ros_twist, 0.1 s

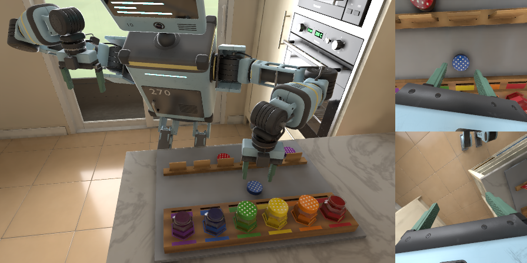R 360 -223 255, 0 0 -100, 0 100 0, 110. L 485 376 73, 0 1 -100, -5 100 0, 64. Base. Camera 1033 298 608, -80 -16 -58, -19 98 0

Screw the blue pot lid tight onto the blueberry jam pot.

right_twist: {linear: {x: 0.000, y: 0.000, z: 0.000}, angular: {x: 0.00, y: 0.00, z: 0.00}}
right_gripper: {position: 0.110}
left_twist: {linear: {x: -0.005, y: -0.008, z: 0.002}, angular: {x: 0.00, y: 0.00, z: 0.00}}
left_gripper: {position: 0.064}
cmd_vel: {linear: {x: 0.000, y: 0.000}, angular: {z: 0.00}}
